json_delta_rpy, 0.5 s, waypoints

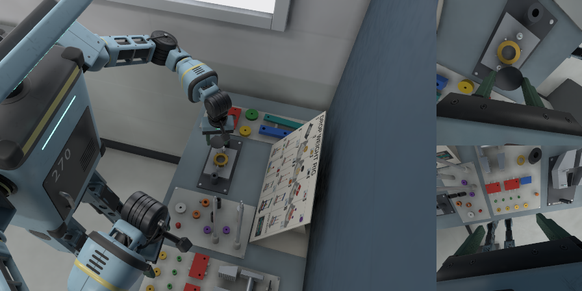R 387 -192 312, 0 0 -100, 0 -100 0, 110. L 422 322 90, -1 0 -100, -96 -29 1, 54. Base. Camera 593 -460 1182, -12 57 -81, 98 22 1

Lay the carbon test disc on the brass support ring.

{"right": {"position": {"x": -0.1, "y": 0.1, "z": 0.0}}, "left": {"position": {"x": 23.1, "y": -37.6, "z": -39.1}, "rotation": {"roll": 0.0, "pitch": -0.2, "yaw": 0.0}, "grip": 0.37}, "base": {"forward": 0.0, "left": 0.2, "turn_left": 0.0}}
